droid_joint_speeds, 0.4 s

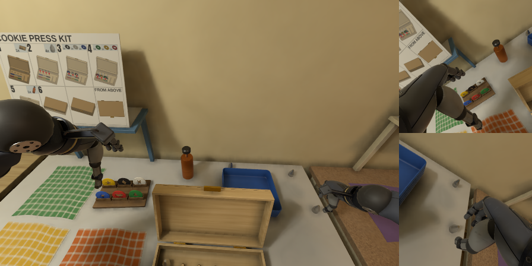R joints 63 81 -92 105 39 -40 66, 491 -451 91, 0 0 -100, 97 -24 0, 28, tips 15 17 124, 15 77 125, 6 44 74, -10 40 66, -21 39 59. L joints 58 59 -32 138 65 -106 58, 427 241 354, 0 0 -100, -100 0 0, 96, tips 15 12 123, 21 -106 124, 4 -106 125, -12 -107 122, -28 -104 102. Torso joints 764. Base. Head 1 38. Camera 136 2 688, 79 2 -62, 3 -100 0

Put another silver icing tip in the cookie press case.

[-0.14, -0.18, -0.02, -0.32, -0.08, 0.19, 0.07, 0.71, 0.000, 0.000, 0.000, 0.000, 0.000, 0.000, 0.000, 0.000, 0.000, 0.000, 0.000, 0.000, 0.000, 0.000, 0.000, 0.00, 0.00, 0.00, 0.00, 0.00, 0.00, 0.00, 0.00, 0.000, 0.000, 0.000, 0.000, 0.000, 0.000, 0.000, 0.000, 0.000, 0.000, 0.000, 0.000, 0.000, 0.000, 0.000, 0.000, 0.000, 0.000, 0.000, 0.00, 0.00]
